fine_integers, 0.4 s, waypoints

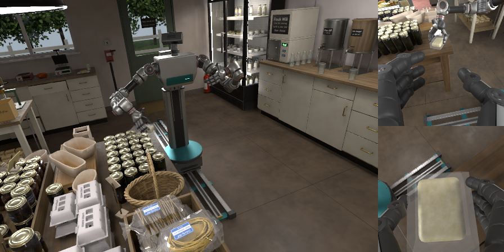R 553 -433 83, 33 51 -79, 84 -54 0, 91, tips 0 -57 144, 23 44 146, 0 52 147, -23 52 147. L 570 66 344, -11 -93 -34, -97 18 -18, 50, tips 0 35 145, 23 -33 146, 0 -33 146, -23 -33 146. Base. Camera 2131 -688 830, -84 31 -44, 38 92 -8
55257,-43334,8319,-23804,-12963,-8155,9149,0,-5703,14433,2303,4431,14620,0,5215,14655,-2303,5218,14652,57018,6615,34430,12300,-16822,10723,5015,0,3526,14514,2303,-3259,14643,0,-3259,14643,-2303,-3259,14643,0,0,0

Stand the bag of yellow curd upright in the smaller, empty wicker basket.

54970,-39972,15861,-24686,-11364,-7188,7586,0,-4621,14477,2303,3403,14585,0,4710,14667,-2303,4715,14668,55437,6701,36825,14883,-14413,10577,5037,0,3561,14511,2303,-3224,14625,0,-3224,14625,-2303,-3224,14625,1,-2,2
